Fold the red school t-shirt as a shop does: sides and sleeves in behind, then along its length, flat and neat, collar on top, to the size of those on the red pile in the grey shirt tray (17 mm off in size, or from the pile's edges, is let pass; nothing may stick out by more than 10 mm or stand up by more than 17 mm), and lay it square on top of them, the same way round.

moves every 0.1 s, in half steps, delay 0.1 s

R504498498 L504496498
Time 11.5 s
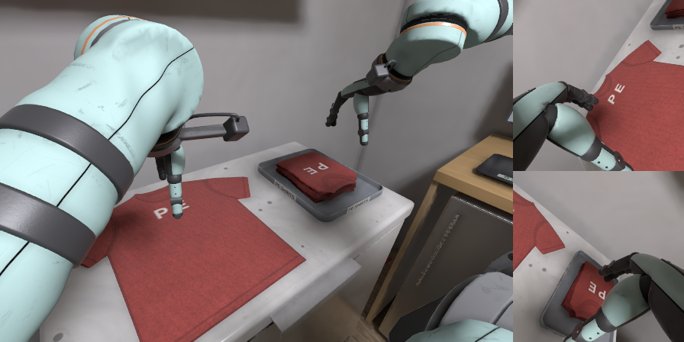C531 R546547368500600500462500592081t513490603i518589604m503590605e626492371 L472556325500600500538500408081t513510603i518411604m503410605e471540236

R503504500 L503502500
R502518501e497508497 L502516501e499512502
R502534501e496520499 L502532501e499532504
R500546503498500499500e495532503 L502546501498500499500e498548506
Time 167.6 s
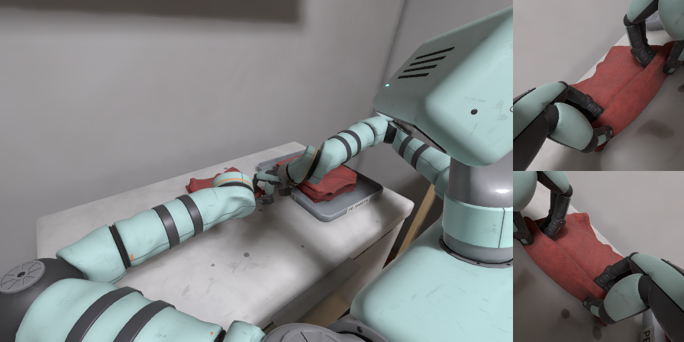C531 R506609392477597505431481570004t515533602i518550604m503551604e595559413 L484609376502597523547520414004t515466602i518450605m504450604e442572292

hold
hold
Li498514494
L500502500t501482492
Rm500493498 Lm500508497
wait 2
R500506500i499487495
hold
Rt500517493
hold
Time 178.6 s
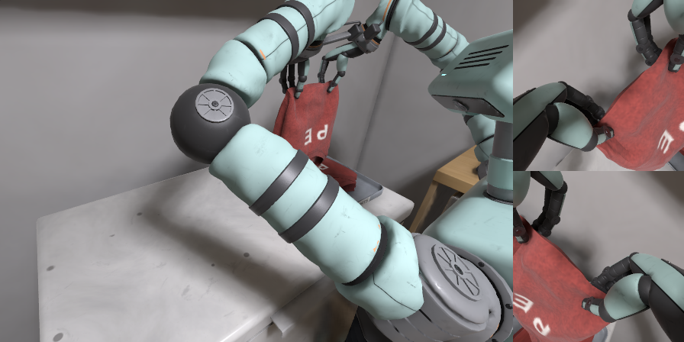C531 R546537414488599491431498572004t515532604i520548605m504548606e635520424 L523537398513599510547503412003t514467603i518451605m503452605e489528319

hold
hold
hold
hold
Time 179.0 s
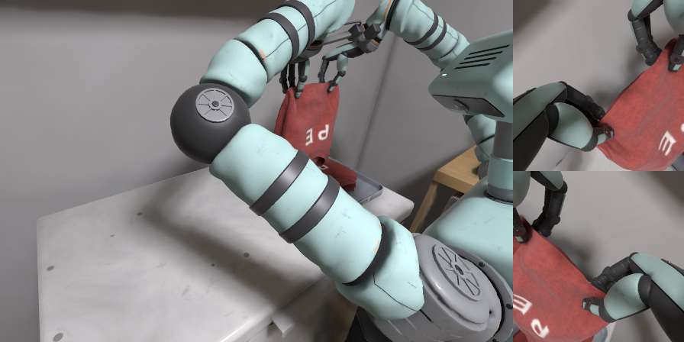C531 R546537414488599491431498572004t515532604i520548605m504548606e635520424 L523537398512599510546503412003t514467603i518451605m503452605e489528319

hold
hold
hold
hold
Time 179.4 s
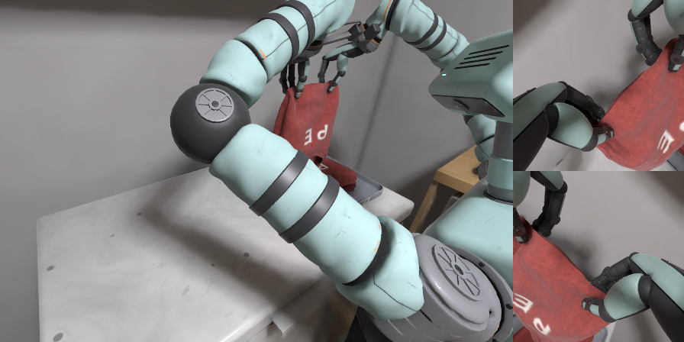C531 R546537414488599491431498572004t515532604i520548605m504548606e635520424 L523537398512599510546503412003t514467603i518451605m503452605e489528319

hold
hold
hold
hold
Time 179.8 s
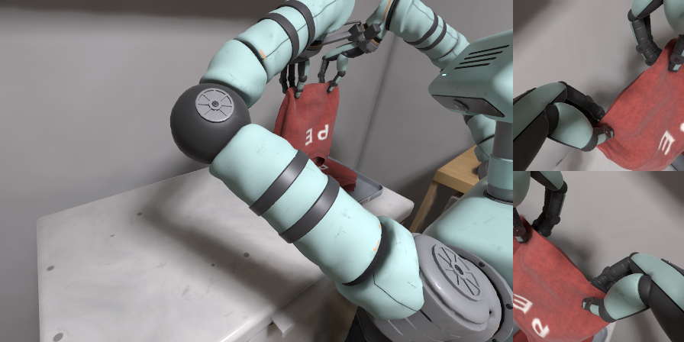C531 R546537414488599491431498572004t515532604i520548605m504548606e635520424 L523537398512599510546503412003t514467603i518451605m503452605e489528319

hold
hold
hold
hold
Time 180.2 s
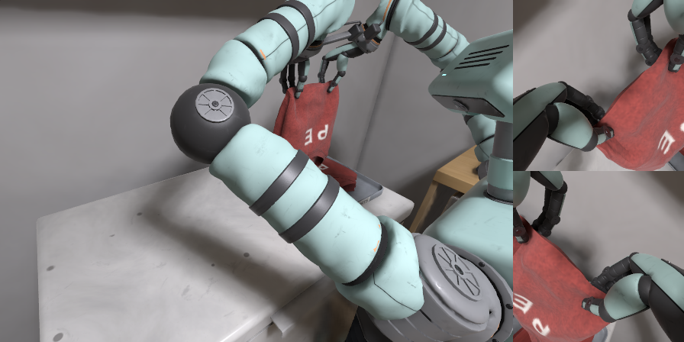C531 R546537414488599491431498572004t515532604i520548605m504548606e635520424 L523537398512599510546503412003t514467603i518451605m503452605e489528319

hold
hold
R507498498 L507496498
R513498498 L513496498
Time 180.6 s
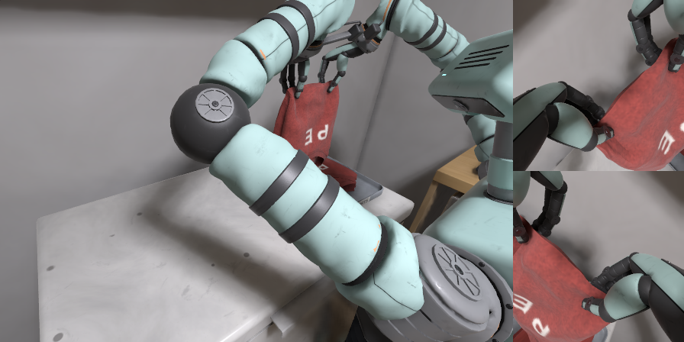C531 R546537414488599491431498572004t515532604i520548605m504548606e635520424 L523537398512599510546503412003t514467603i518451605m503452605e489528319

R520496496 L520498496498500499500
R525496495498500499500 L525498495
R532496496 L532496496
R535498496 L535496496498500499500
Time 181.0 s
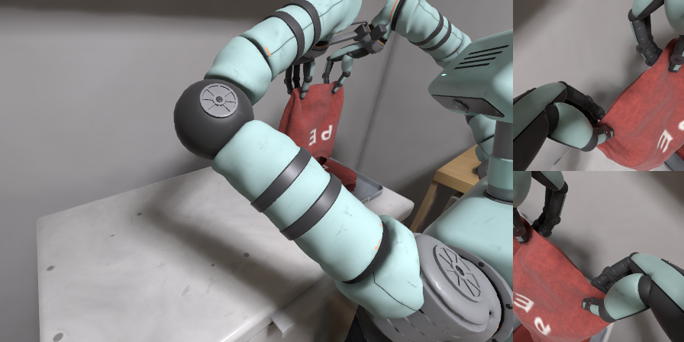C531 R550537414488599490431499572004t515532604i520548605m504548606e638520424 L527537397513599509546502411003t514467603i518451605m503452605e490526320

R536498494498500499500 L538498493
R538498493 L538498493498500499500
R538498493498500499500 L538498493498500499500
R538498493497500497500 L538498493497500497500
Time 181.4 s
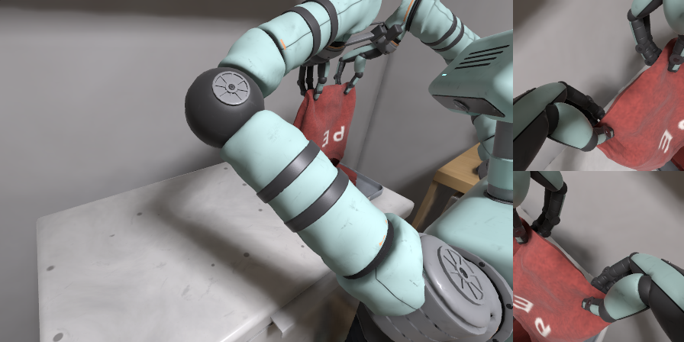C531 R558537413488599489431500573004t515532604i520548605m504548606e645521424 L534537396514599508547501412003t514467603i518451605m503452605e493523322

R536498491 L536498491
R535498490498500499500 L535498490498500499500t501479490
R533498489 L533498489498500499500
R533498489498500499500 L533498489498500499500
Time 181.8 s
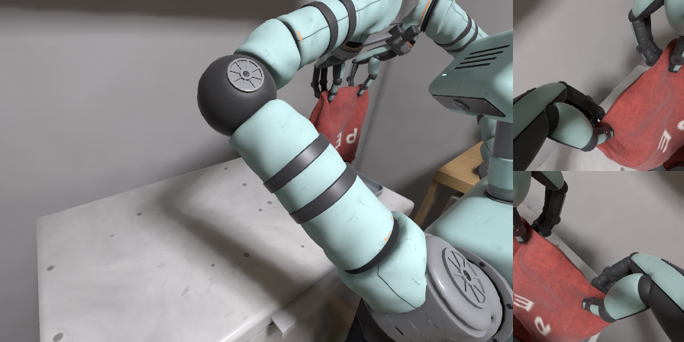C531 R566538412489599488431501573004t515532604i520548605m504548605e652521424 L542538395515599506547499412003t514467603i518451605m503452605e496520323

R533500489497500497500 L533500489498500499500
R532502488497500497500 L532500488497500497500
R530504489497500497500 L529504488497500497500
R529508488497500497500 L529508488497500497500
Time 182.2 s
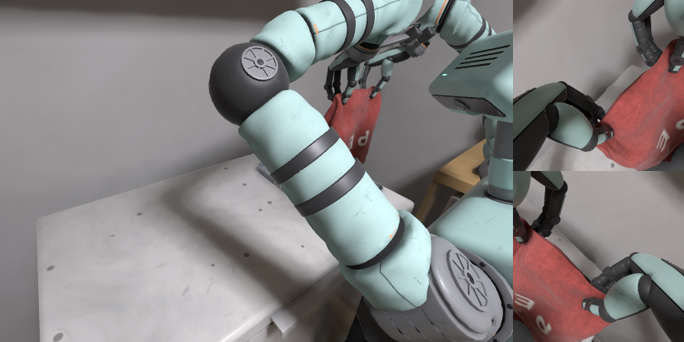C531 R573538410490599486431503573004t515532604i520548605m504548605e658522423 L550538393516599505547497412003t514467603i518451605m503452605e499517324

R529512485497500497500 L530512486497500497500
R529514485495500496500 L529516485497500497500
R527518486 L526518485497500497500e502506513
R524520487497500497500 L524518484497500497500
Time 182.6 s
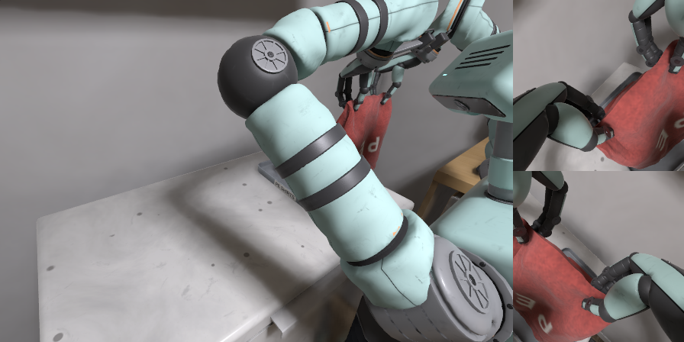C531 R579541407492598484432507573004t515532604i520548605m504548605e664524423 L556541391518598502547494412003t514467603i518451605m503452605e501516325

R520516488497500497500 L522516487497500497500
R516512487497500497500 L518514489497502497500
R512510489 L511510491
R506506492 L506506492498500499500
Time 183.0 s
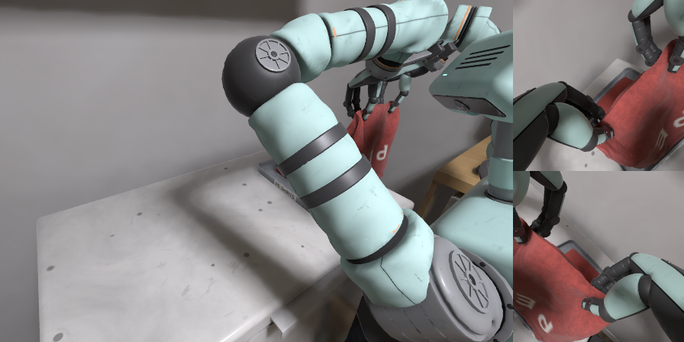C531 R584546405493598482432509573004t515532604i520548605m504548605e668526422 L561546388519598500546491412003t514468603i518451605m503452605e502516327

R504500495498500499500 L504502495
R503498497
hold
hold
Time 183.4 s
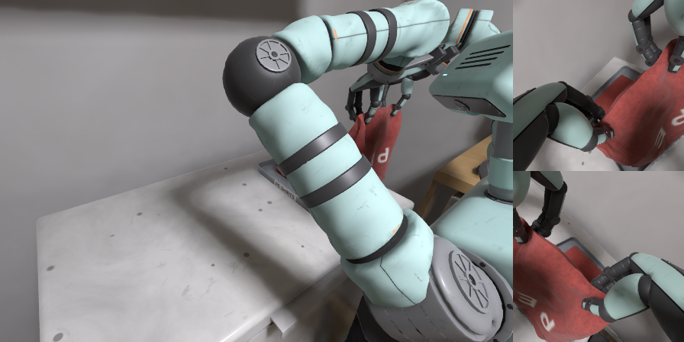C531 R585547404494598481432510572004t515532604i520548605m504548605e669526422 L562547388520598499546490412003t514468604i518451605m503452605e502516327

hold
hold
hold
L500496494
hold
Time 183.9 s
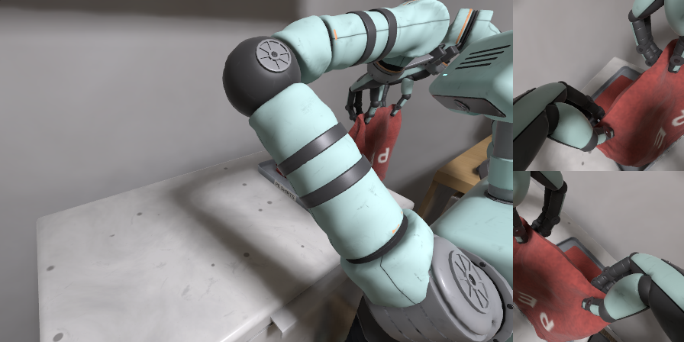C531 R585547404494598481432510572004t515532604i520548605m504548605e669526422 L562547388520598499546490412003t514468604i518451605m503452605e502516327

hold
L500498497
hold
hold
hold
L500496497
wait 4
R500502497 L500502497
R500508497 L500508497
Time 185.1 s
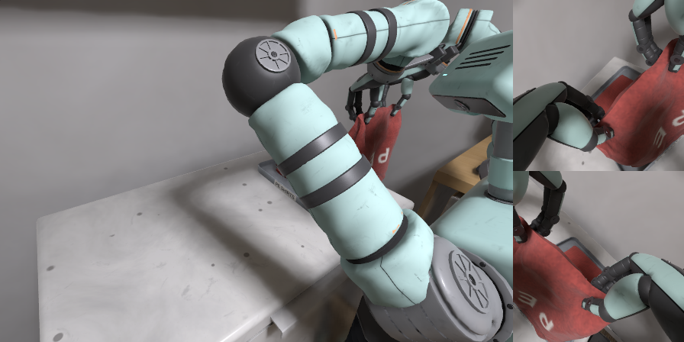C531 R585547404494598481432510572004t515532604i520548605m504548605e669526422 L562547387520598499546490412003t514468604i518451605m503452605e502516327

R500512497 L500514497
R498516499 L498516499
R497520500 L497520500
R497522500500498497500 L497524500
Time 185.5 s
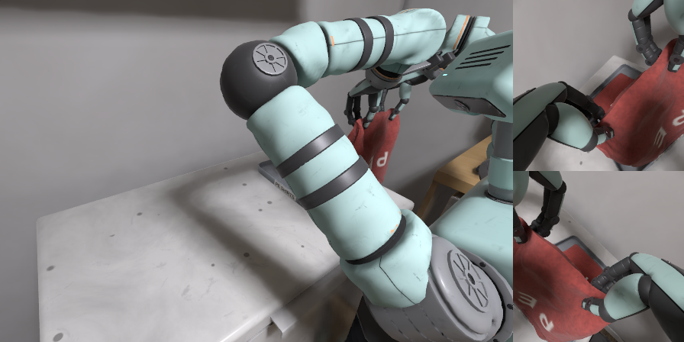C531 R585551404494598481432510572004t515532604i520548605m504548605e670528423 L562551388520598499546490412003t514468604i518451605m503452605e501518328

R496524502 L496526502498500499500
R493526505 L493524505
R494522508 L492522506
R492518509498500499500 L492520509498500499500
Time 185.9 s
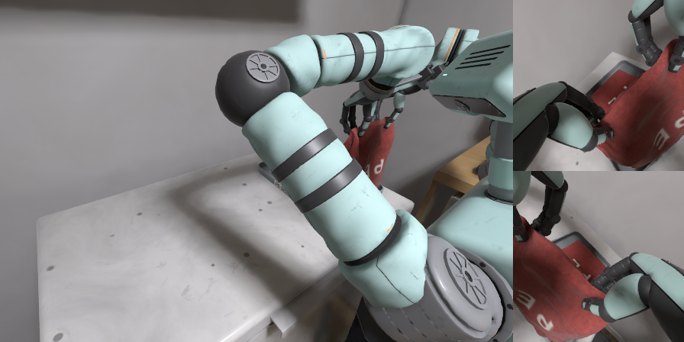C531 R584556405496598480431511572004t515532604i520548605m504548605e670530424 L561556389520598499546489412003t514468604i518451605m503452605e499521329

R488512514 L488514514
R484508518498500499500 L484510518498500499500
R481506523498500499500 L481506523498500499500
R477506527498500499500 L477506527498500499500e490530518
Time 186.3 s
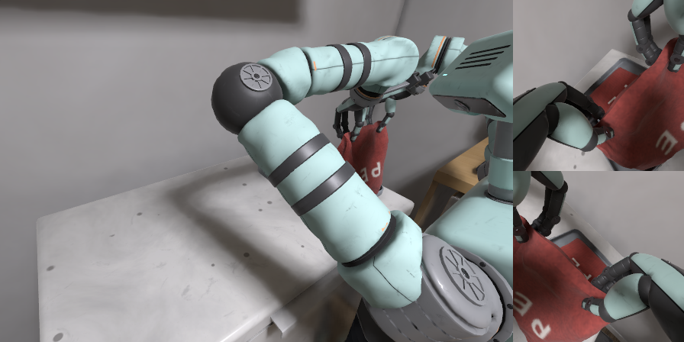C531 R581560409497598479431513572004t515532604i520548605m504548605e668531425 L558560392521598497546488412003t514468604i518451605m503452605e498524331

R475506529498500499500 L475506529498500499500
R478508529498500499500 L477508527497500497500
R481510526497500497500 L479510524497500497500
R482510521497500497500 L482512524497500497500
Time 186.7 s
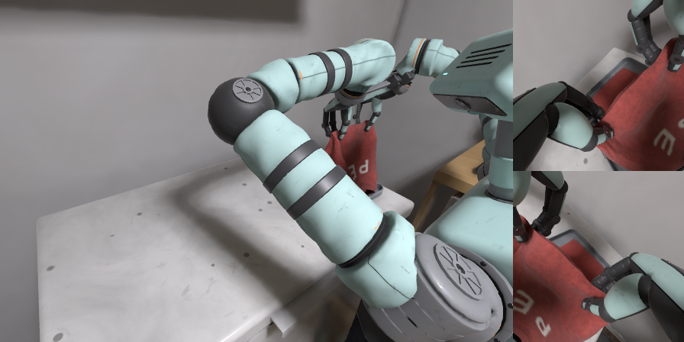C531 R576562416498597477432515571004t515532604i520548605m504548605e664533428 L553562399523597495546485412003t514468604i518451605m503453605e496529334

R482514521497500497500 L482514521497500497500
R482516521497500497500 L482516521497500497500
R482516521495500496500 L481516523497500497500
R482516521495500496500 L482518521495500496500
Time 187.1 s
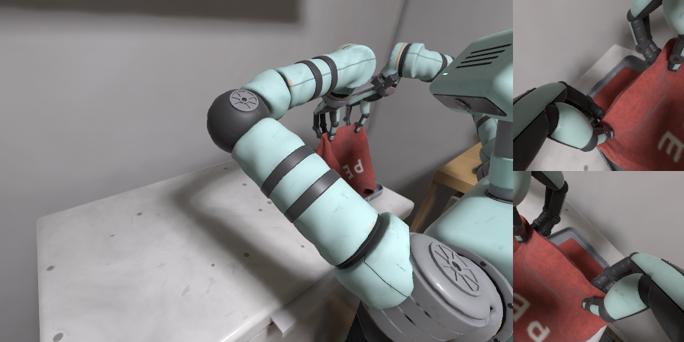C531 R572566421500597474432519571004t515531604i520548605m504548605e660535430 L549566405525597492545481413003t514468604i518451605m503453605e495534337

R485518521496500499500 L485518521495498496500
R485518521496500499500t501523490 L485518521497498497500
R485518521497500497500 L485518521497500497500
R485518521497500497500 L483518520497500495500
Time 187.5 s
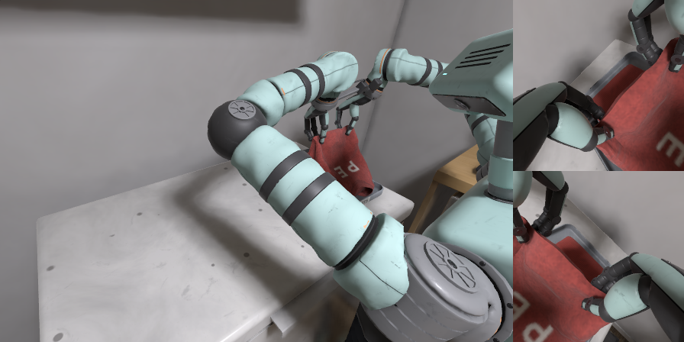C531 R568571427503595470432524570004t515531604i520547605m504547605e655538432 L545571411527596489545477414003t514468604i518451605m503453605e495539340

R483520520495500496500 L483518520495500496500
R483518520495502496500 L483518520497500497500
R485518521497500497500 L483520520497500497500
R484520518497500497500 L483520520497500497500
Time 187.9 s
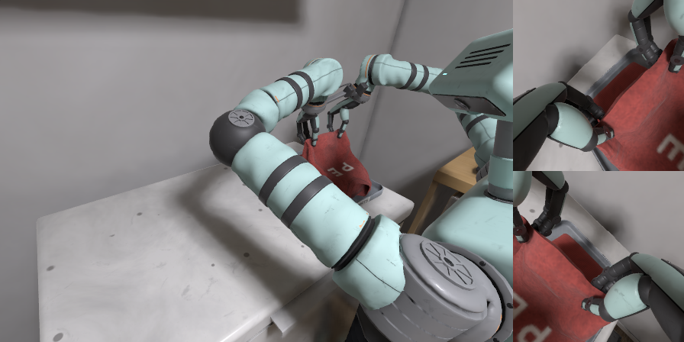C531 R564576432506594466434529569004t515531604i520547605m504547605e651540434 L541576416530594485544472415003t514468604i518451605m503453605e495544342

R484518518 L484518518497500497500
R486518517498500499500 L486516517497500497500
R488516514497500497500 L488516514
R490514512 L490514512498500499500
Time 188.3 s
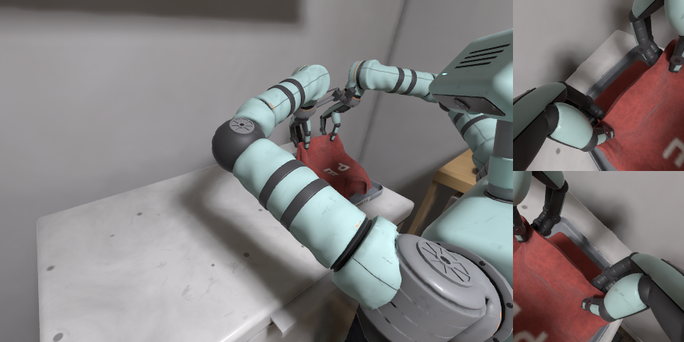C531 R561580436507593465434531568004t515531604i520547605m504547605e648542435 L538580420532593483544469415003t514468604i518451605m503453605e496547344

R491510511498500499500 L491510511
R494506508 L494508508498500499500
R493504505 L493506505
R496502502500500500500 L495504503
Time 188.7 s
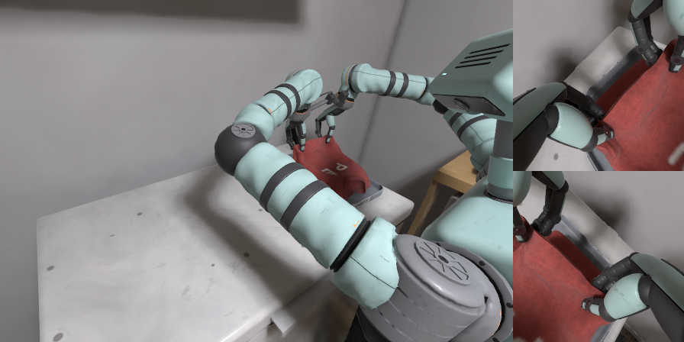C531 R559584439508593463434533568004t515531604i520547605m504547605e645545436 L536584423533592481543467416003t514468604i518451605m503453605e496550346

R499500502
hold
hold
hold
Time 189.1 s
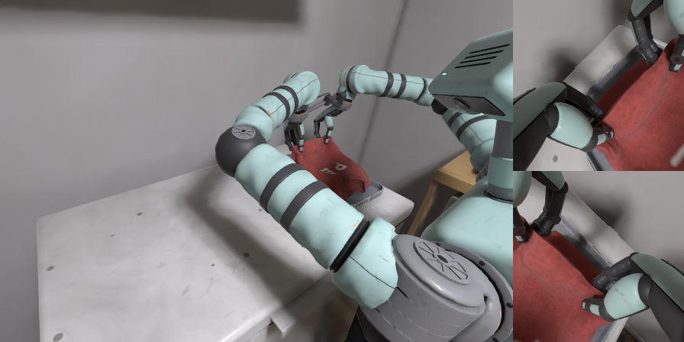C531 R559584440509592463434533568004t515531604i520547605m504547605e645545436 L535585423533593481543467416003t514468604i518451605m503453605e496550346

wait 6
L500496497498500499500
hold
hold
hold
R498502499498500499500 L498502499
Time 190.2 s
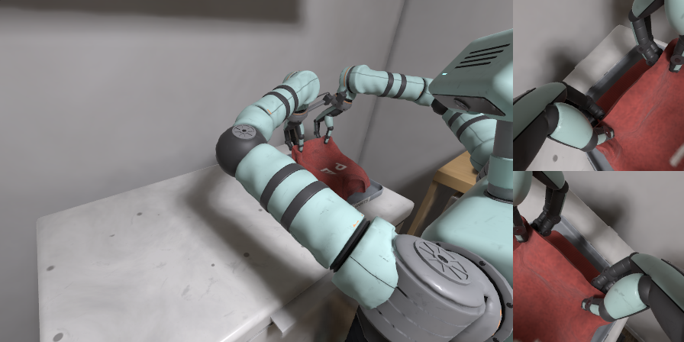C531 R559584440508592463434533568004t515531604i520547605m504547605e645545436 L535584423533592480543467416003t514468604i518451605m503453605e496550346

R496506502497500497500 L497506503498500499500
R495512506497500497500 L495512506497500497500
R494518508497500497500 L494518508498500496500
R494518508497500497500 L494520508497498495500
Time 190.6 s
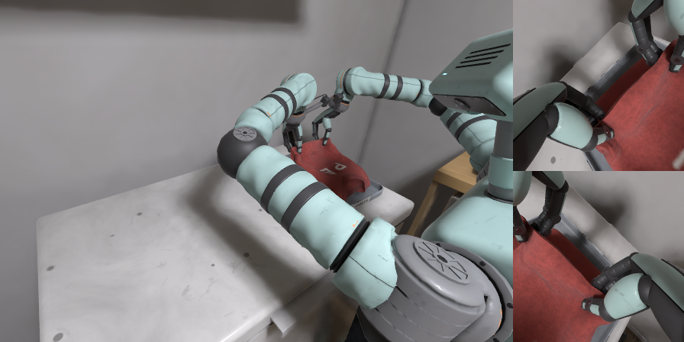C531 R558587441510591461435536567004t515531604i520547605m504547605e644546437 L534587425535591479542465417003t514468604i518451605m503453605e497551347

R494518508497500497500 L494518508495498496500
R495520506497500497500 L495518506497500497500
R496520505 L496520505
R496520505498502499500 L495520503498500499500
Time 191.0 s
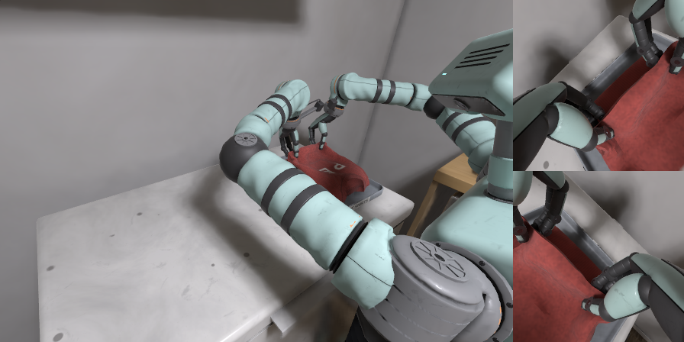C531 R556592443512590458436539566004t515531604i520547605m504547605e641548437 L533592427537590477542461418003t514468604i518451605m503453605e498555349

R496520505 L496520502
R497516503498500499500 L496516502
R497510500 L497510500i499515494
R497504500502500501500t500517493i497489495m500494497 L499504502t501484494i499511496m500505498
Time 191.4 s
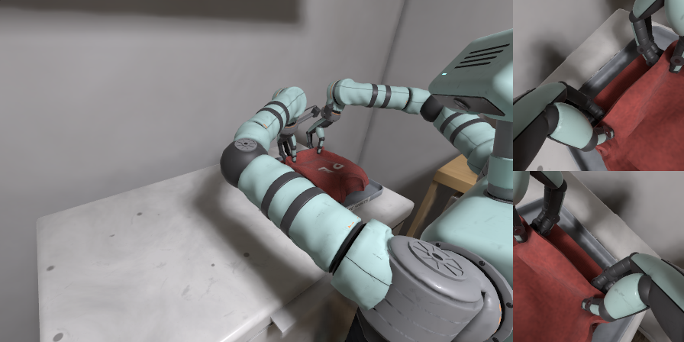C531 R556596445513589457437541566004t515531604i520547605m504547605e640551438 L532596428538589476542461418003t514468604i518451605m503453605e498558350

R496500502503500503500t498506498i498497498m499499499 L497500503503500503500t499496499i499503499m500500499
R496498502505500504500t498494500i499507500m499507500 L497498503505500504500t498507500i499494500m500493500
R496498502506500505500t498497500i500502500m500503500 L497498503506500505500t498504500i500497500m501496500
R496498502508500506500t498491500i500507500m500508500 L497496503509500505500t498510500i500492500m501491500
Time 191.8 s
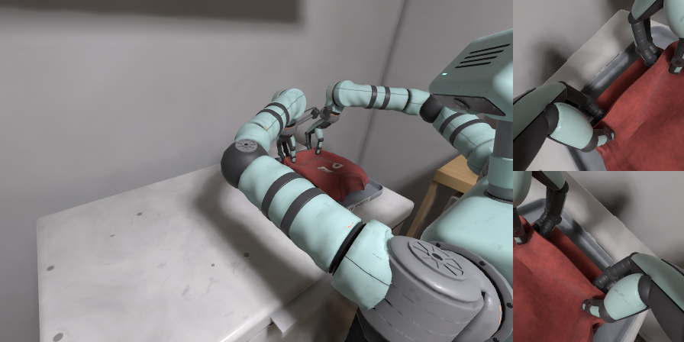C531 R555597445511591459436537567009t514529604i518551605m503551605e639552438 L532597429536591478542463417010t513471604i518449605m503449605e498558350

R499496502509500505500t498495500i500503500m500503500 L499496502509500505500t499506500i500496500m500497500
R497494500509500505500t499489500i500507500m500507500 L497496500508500506500t499511500i500493500m500493500
R496494502508500506500t500496500i500502500m500502500 L497494500508500506500t500503500i500498500m500498500
R496492502508500506500t500494500i500506500m500507500 L499492502507500504500t501506500i500493500m500493500
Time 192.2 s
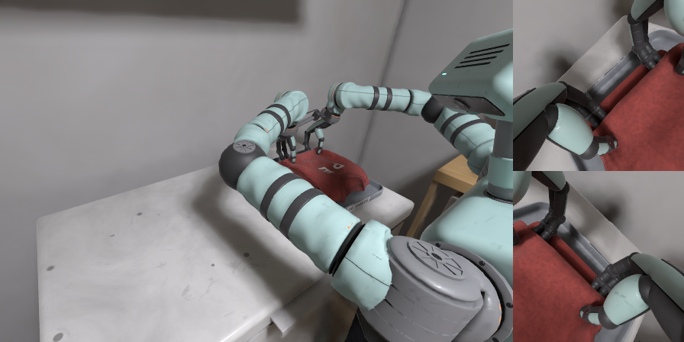C531 R554597447507593465434531569024t512520604i518557605m503557605e641552438 L531597430532593484544470415025t512480604i518442605m504443605e497558349

R497490500506500505500t500499500i500502500m500502500 L497490503507500504500t501501500i500497500m500497500
R497486500t500494500i500507500m500507500 L499486502505500504500t500506500i500494500m500493500
R497480500502500501500i500506500 L500482500i500496500
R498476499m500505500 L500478500
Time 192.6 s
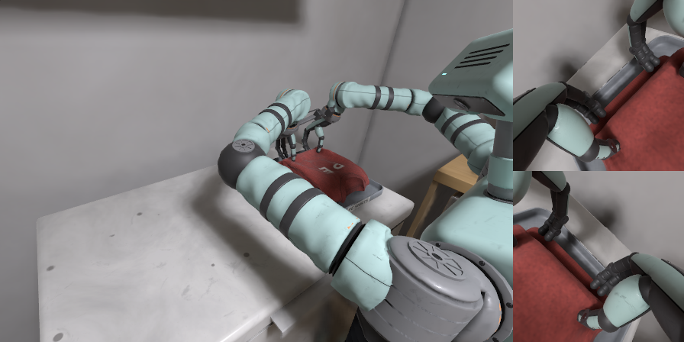C531 R553595447504595468433526570033t512516604i518562605m503562605e642552438 L530595432529595487545475414035t512484604i518437605m504437605e497558349

R501476498 L500476497
hold
R501494496 L500492497
hold
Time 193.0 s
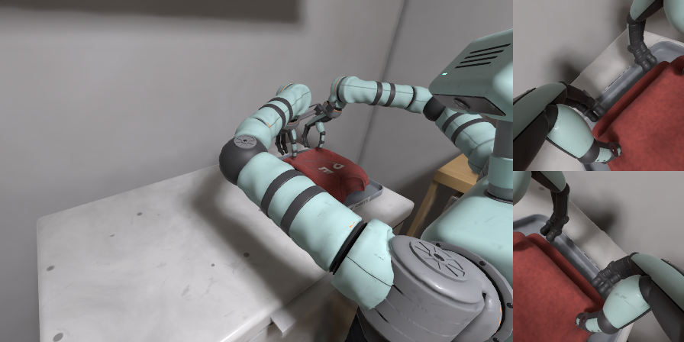C531 R553592448504595468433526570040t512513604i518566605m503566605e642550438 L530592432529595487545475414040t512487604i518435605m504434605e497556349

hold
R501490498t500497500i500502500m500502500 L501492496t501503500i500497500m500497500
R503484497t500492500i500508500m500508500 L504484493t501508500i500491500m500492500
R505480494501500498500t500489500i500511500m500511500 L503480490498500499500t500510500i500489500m500490500
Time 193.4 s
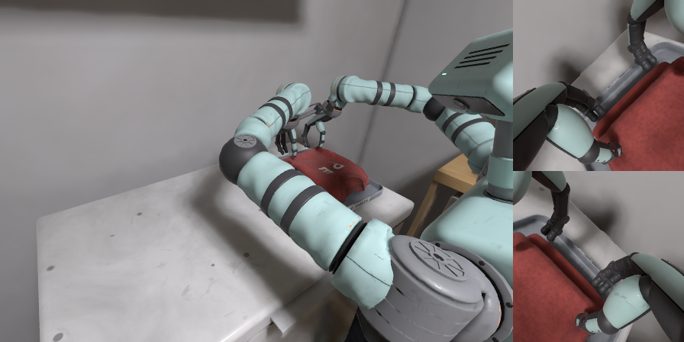C531 R553591448504595468433526570042t512512604i518567605m503567605e642550438 L530591432529595487545475414043t513488604i518433605m504433605e497555349

R506476492500500497500 L503478490
R506478490 L505478488
R508480488498500499500 L506480487498500499500
R510482485 L509482484
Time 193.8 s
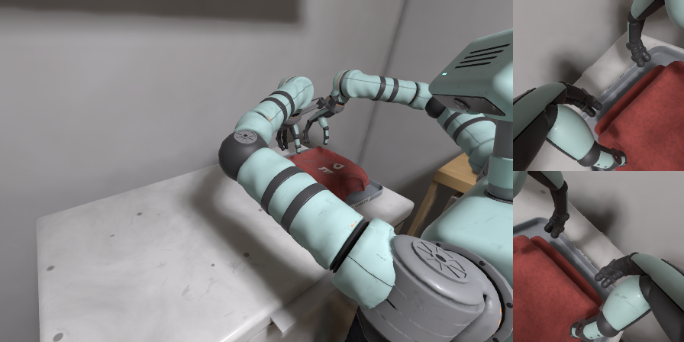C531 R554587446505595468434527570062t512502604i518576605m503577605e642548437 L531587430530594487545474414061t512497604i518423605m504424605e497553348

R511484483498500499500 L510484482498500499500
R510488485 L509488484
R508490488498500499500 L508492488498502499500
R504494493 L504494493
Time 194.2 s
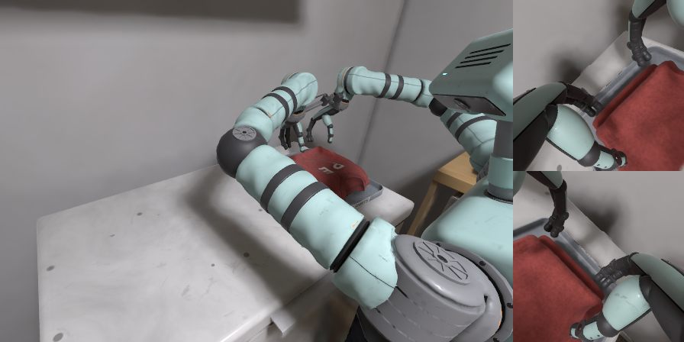C531 R556585444505594467434528570062t512502604i518577605m503577605e644546437 L533585427531594485544472415061t512497604i518423605m504424605e497551347

R501496496 L501496496
hold
hold
R498506499505500504500 L501504498505498504500
R498514499511500509500t500501500i500499500m500499500 L503514497511498509500i500501500
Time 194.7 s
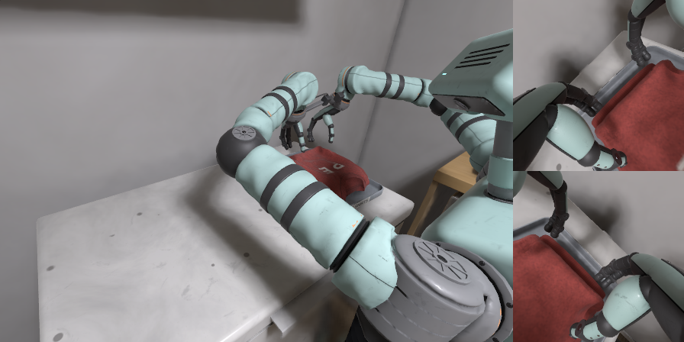C531 R557585443505594467434528570062t512502604i518577605m503577605e644546437 L533585426531594485544472414061t512497604i518423605m504424605e497551347

R500520497512498510500 L501520496512500510500
R501522498512498508500 L500524497511500509500
R501524498510500506500 L500524497509500508500
R500524497509500508500 L500524497509500505500
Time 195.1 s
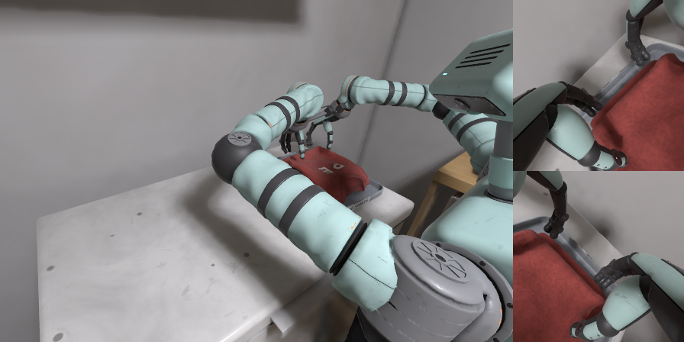C531 R556590444499597475432518571061t512503604i518576605m503576605e647549437 L533590427524597493546483413061t512498604i518424605m504424605e495553346

R500520497506500505500 L500522497507500504500
R500516497503500503500 L501518496
R500514497502500501500 L501514496502500501500
R501510498t500501500 L500508497t501497500i500501500m500501500
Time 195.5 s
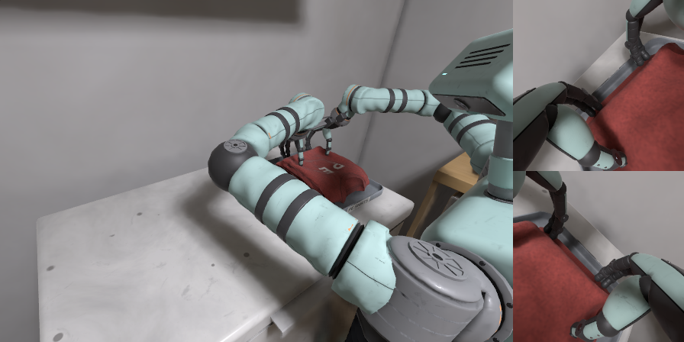C531 R556595444496598479431512572061t512503604i518576605m503576605e649551438 L533595427521598497546488412061t512498604i518424605m504424605e493556345

R499504502502500501500i500499500m500498500 L497504500502500501500t500498500
R496500505t500502500i500498500 L495500503t500498500i500502500m500503500
R493498505t501505500i500497500 L495498506
R493496505t500503500m500498500 L495496506t500498500i500502500
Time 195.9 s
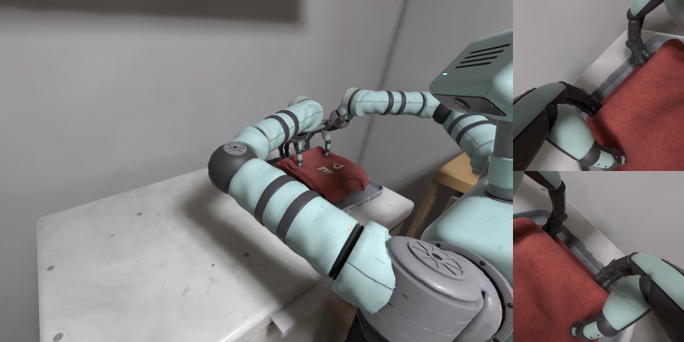C531 R555596445495598480431511572058t512504604i518575605m503575605e649553438 L532596428520598498546489412058t513496604i518425605m504426605e493557345

R495496506t500505500i500497500 L492496506t500494500i500503500
R495496506t500500501i500499500 L493496505t500498500i500501500
Rt500499500 L497498503
hold
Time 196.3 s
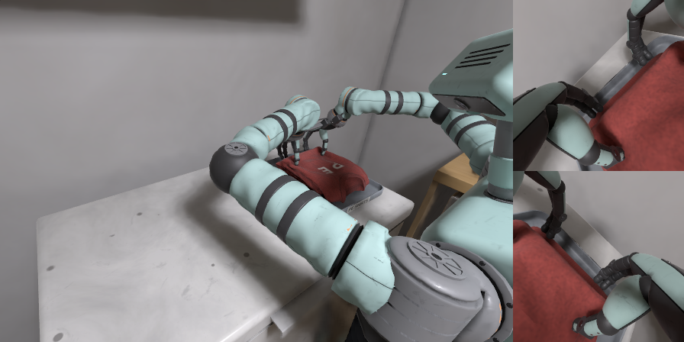C531 R554596447495598480431512572053t513507605i518572605m503573605e648553438 L531597429520598498546489412053t513493604i518428605m504427605e494558346

L500496497
hold
Rt500498500i500502500m500502500 L501496496t500502500i500498500m500499500
R502494494 L504494493
R506492490501502498500t500498500i500503500 L505490488503500500500t500503500m500498500
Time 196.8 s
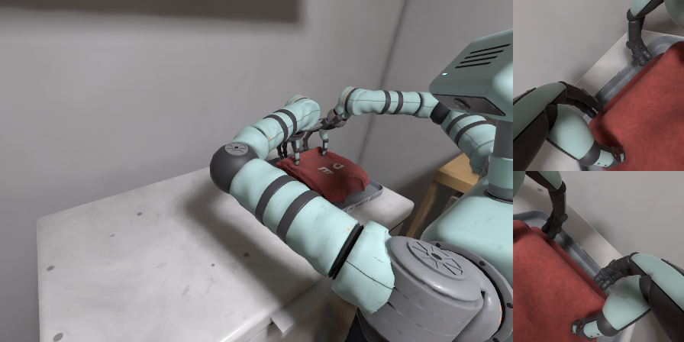C531 R554596447495598480431512572056t512505604i518573605m503574605e648553438 L531596429520598498546489412055t513494604i518426605m504426605e494558346

R509494487503502500500m500501500 L507492485i500499500
R507496485503500503500 L510496485503500503500e497512500
R508500488508500506500e511500499 L509502489508500506500e494514498
R505506494513500509500 L504506493513500509500
